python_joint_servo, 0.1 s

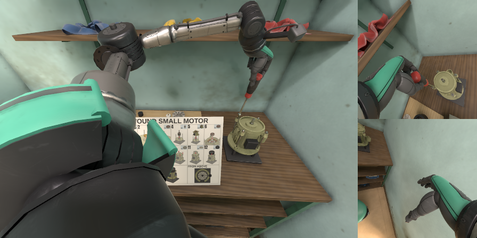R joints 112 105 -57 126 -72 100 -161, 258 -376 482, 1 0 -100, 99 14 1, 96, tips 15 -12 123, 21 106 124, 4 106 125, -13 107 122, -28 104 102. L joints 126 65 -111 102 79 -65 44, 541 301 387, 11 -1 -99, -99 -7 -10, 14, tips 14 -26 124, 15 -66 125, 7 -45 63, -10 -43 56, -22 -42 51. Torso joints 410. Base. Head 57 39. Camera 49 72 581, 42 65 -63, 84 -55 -1
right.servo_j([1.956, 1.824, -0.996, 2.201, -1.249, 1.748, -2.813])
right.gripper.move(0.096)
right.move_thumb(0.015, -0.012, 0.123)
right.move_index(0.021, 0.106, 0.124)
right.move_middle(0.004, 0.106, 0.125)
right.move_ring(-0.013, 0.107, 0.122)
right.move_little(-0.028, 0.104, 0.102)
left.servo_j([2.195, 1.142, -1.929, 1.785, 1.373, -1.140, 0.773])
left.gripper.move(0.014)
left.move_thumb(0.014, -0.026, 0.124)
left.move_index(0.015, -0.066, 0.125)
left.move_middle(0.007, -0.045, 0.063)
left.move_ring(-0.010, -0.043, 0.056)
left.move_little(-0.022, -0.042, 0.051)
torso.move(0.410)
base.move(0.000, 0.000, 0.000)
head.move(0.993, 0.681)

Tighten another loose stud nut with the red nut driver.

right.servo_j([1.955, 1.820, -0.996, 2.200, -1.252, 1.749, -2.811])
left.servo_j([2.102, 1.125, -1.844, 1.592, 1.741, -1.096, 0.087])
left.gripper.move(0.000)
left.move_thumb(0.020, -0.065, 0.107)
left.move_index(0.022, -0.030, 0.107)
head.move(0.992, 0.681)
